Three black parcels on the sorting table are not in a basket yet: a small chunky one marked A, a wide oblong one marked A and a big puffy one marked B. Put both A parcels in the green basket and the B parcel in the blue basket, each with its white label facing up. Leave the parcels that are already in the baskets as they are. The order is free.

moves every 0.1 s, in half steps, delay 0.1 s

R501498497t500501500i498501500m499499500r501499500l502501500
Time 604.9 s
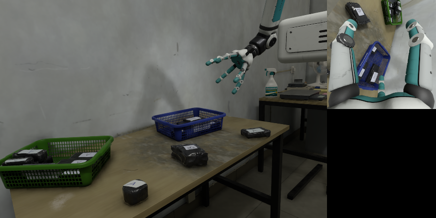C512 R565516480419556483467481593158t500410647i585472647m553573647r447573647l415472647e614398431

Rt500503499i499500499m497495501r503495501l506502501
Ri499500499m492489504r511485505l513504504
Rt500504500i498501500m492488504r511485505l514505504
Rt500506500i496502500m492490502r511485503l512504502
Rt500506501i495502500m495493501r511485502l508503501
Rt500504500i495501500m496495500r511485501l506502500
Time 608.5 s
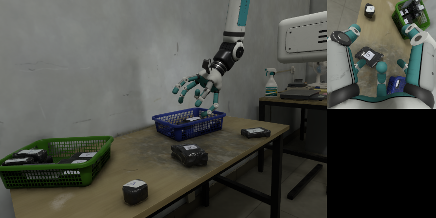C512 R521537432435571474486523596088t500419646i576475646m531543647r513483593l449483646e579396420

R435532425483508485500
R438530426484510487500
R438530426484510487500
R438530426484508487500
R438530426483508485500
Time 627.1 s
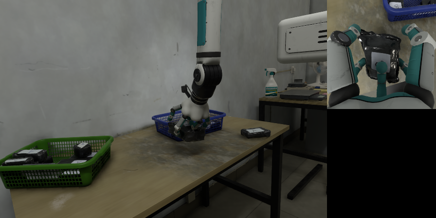C512 R520560448476582552580546463084t500419646i576475646m529538648r513483593l454483648e550408406

R506450590504480500500
R506464595503482501500
R505476593503482503500
R505486587503482503500
R506492573503486503500
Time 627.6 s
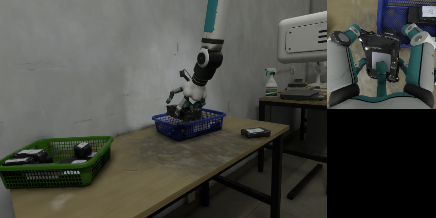C512 R521547472466580549585549480084t500419646i576475646m529538648r513483593l454483648e565401416

R504494559503490501500
R504496542501494502500
R504498526
R505498511
hold
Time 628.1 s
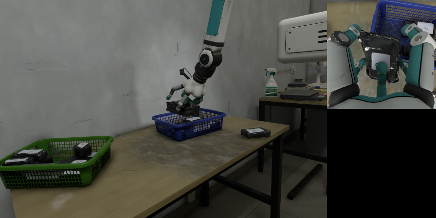C512 R522547487461579547586550488084t500419646i576475646m529538648r513483593l454483648e571404424

hold
hold
hold
R499498498
hold
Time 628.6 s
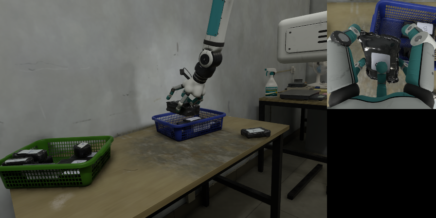C512 R522547487461579547586550488084t500419646i576475646m529538648r513483593l454483648e571404424

hold
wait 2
R496508523503498501500
R488520550
R481534570503498501500
R477542583503496503500
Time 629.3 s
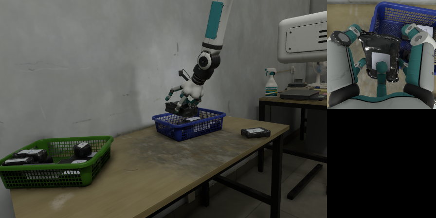C512 R520549492460578548586550489084t500419646i576475646m529538648r513483593l454483648e570408427

R478548584504496505500
R479552582505496507500
R481558570504496505500
R485560560503496503500
R489556543503498503500
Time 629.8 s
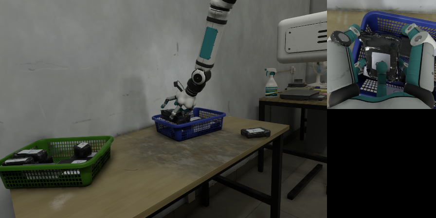C512 R514564515456575549584553494084t500419646i576475646m529538648r513483593l454483648e569429438

R492548529
R496538517
R499528509
R502514504
hold
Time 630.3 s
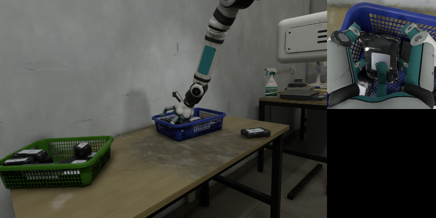C512 R511576523455574549584554496084t500419646i576475646m529538648r513483593l454483648e568445442

hold
hold
hold
Rm504508499l491499498
hold
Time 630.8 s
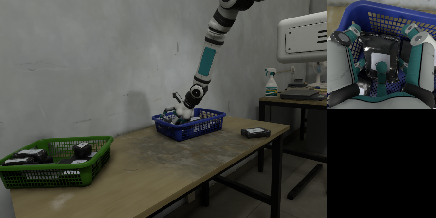C512 R511577523455574549584554496084t500419646i576475646m529538648r513483593l454483648e568446443

Rl494500499
R502498499m502506498
Rm503508498
Rm503509498
Rm503509500
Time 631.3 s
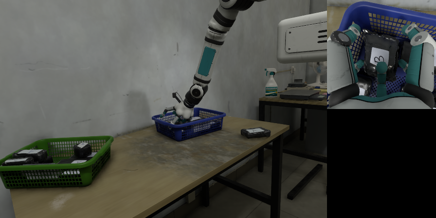C512 R511577523454574549584554496090t500419646i576475646m534546646r513483593l445482647e568446443

Rm502507501
Rm499504502
Rm497501503
Rm496499503
hold
R501498497
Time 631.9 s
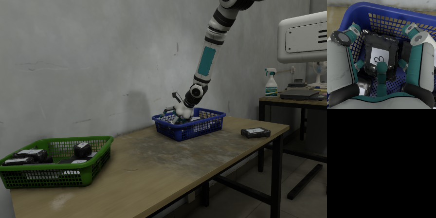C512 R511576523455574550584554496090t500419646i576475646m533545648r513483593l445482647e568445442

R501486497502502499500m500504499
R503468497m502505497
R511444495504504498500m503502498
R527428491505504496500m502500499
R547426483507500491500m501498500
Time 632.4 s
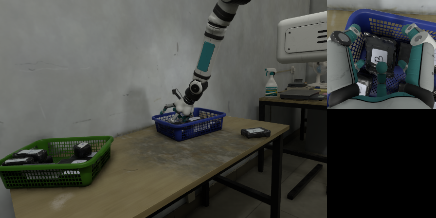C512 R512570523457574552585553495091t500419646i576475646m533548646r513483593l445482647e568439441

R567434479509498485500
R583454475507496480500
R592474471504492473500
R595490472499490470500
R593496473496490469500
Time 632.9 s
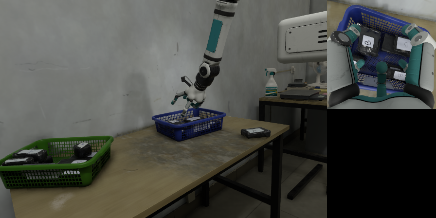C512 R531556516467577555592539501091t500419646i576475646m534546646r513483593l445482647e575419437

R587500475492488469500
R583500477488486470500
R583502477487484473500
R585502474486480476500
R585500476483478479500
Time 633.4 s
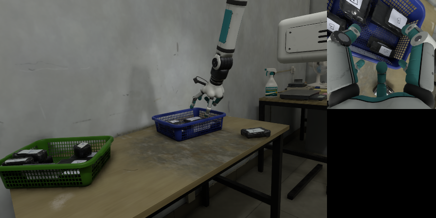C512 R555556509483588545598513511091t500419646i576475646m534546646r513483593l445483647e584411436

R583502477481478480500
R579502481480478482500
R575500483481478486500
R567500484478478489500
R558500483475476493500
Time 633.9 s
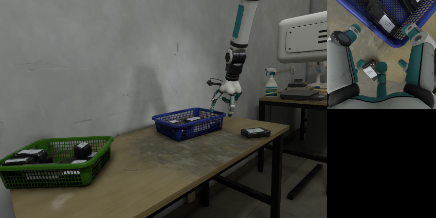C512 R577557502492596527595500531090t500419646i576475646m534546646r513483593l445483647e594408437

R552500485475476497500
R551500488475478502500
R550502486475478508500
R550502486477478513500
R552500485481480516500
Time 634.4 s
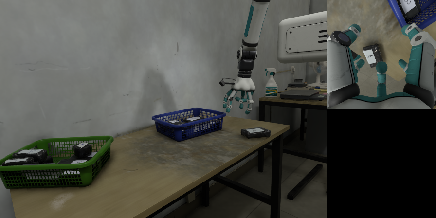C512 R591558498488599502586509550090t500419646i576475646m534546646r513483593l445483647e604410441

R555500486482480520500
R559500485486480525500
R560502482492484527500
R559502480497490529500
R557502481504494531500
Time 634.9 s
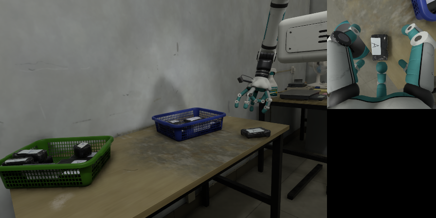C512 R606558493469594484571534562090t500419646i576475646m534546646r513483593l445483647e620416444

R550502484510500530500
R542502485513504527500
R526500489512506519500
R512498493509506511500
R504498494
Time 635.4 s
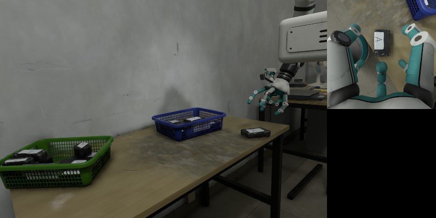C512 R618559490446584492560545566090t500419646i576475646m534546646r513483593l445483647e635420443

hold
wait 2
R499498498
R497498497
hold
hold
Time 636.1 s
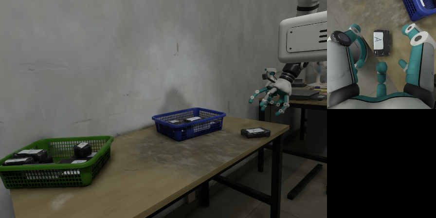C512 R618559489444583494560545566090t500419646i576475646m534546646r513483593l445483647e636420442

hold
R485514495
R468532496500498500500
R457548494
R453556495500498500500
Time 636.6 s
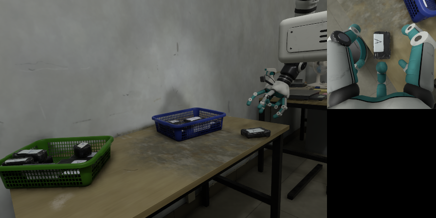C512 R615562489445583493560545566090t500419646i576475646m534546646r513483593l445483647e635422444

R459558495502496499500
R470556495
R481548495
R485540495
R491530495
